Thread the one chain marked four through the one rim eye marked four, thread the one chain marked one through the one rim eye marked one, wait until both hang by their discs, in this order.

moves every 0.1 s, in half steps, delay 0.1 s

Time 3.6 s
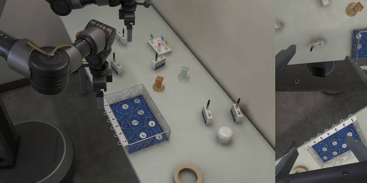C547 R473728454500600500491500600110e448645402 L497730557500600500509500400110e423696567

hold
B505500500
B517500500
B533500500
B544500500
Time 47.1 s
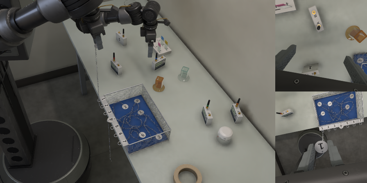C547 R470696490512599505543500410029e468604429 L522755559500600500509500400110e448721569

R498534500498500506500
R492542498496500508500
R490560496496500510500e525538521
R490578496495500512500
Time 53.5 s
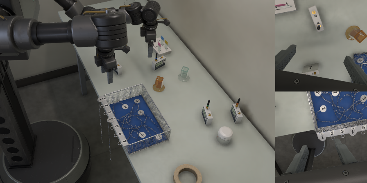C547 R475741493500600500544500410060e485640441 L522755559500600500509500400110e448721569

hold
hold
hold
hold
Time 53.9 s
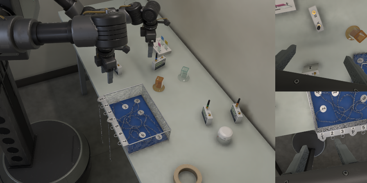C547 R475741493500600500544500410060e485640441 L522755559500600500509500400110e448721569

hold
hold
hold
hold
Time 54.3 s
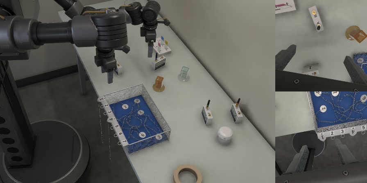C547 R475741493500600500544500410060e485640441 L522755559500600500509500400110e448721569

hold
hold
hold
hold
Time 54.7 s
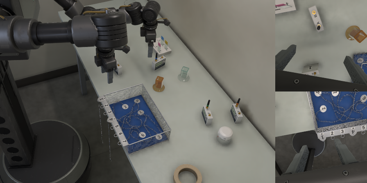C547 R475741493500600500544500410060e485640441 L522755559500600500509500400110e448721569

hold
hold
hold
hold
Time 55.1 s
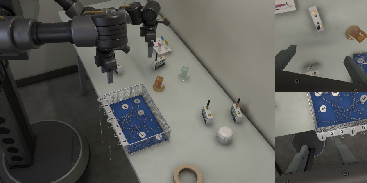C547 R475741493500600500544500410060e485640441 L522755559500600500509500400110e448721569

hold
hold
hold
hold
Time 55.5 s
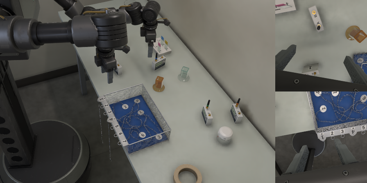C547 R475741493500600500544500410060e485640441 L522755559500600500509500400110e448721569

hold
hold
hold
hold
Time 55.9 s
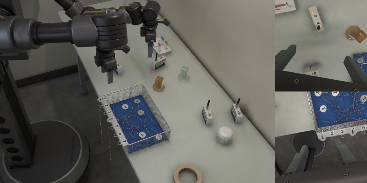C547 R475741493500600500544500410060e485640441 L522755559500600500509500400110e448721569

done
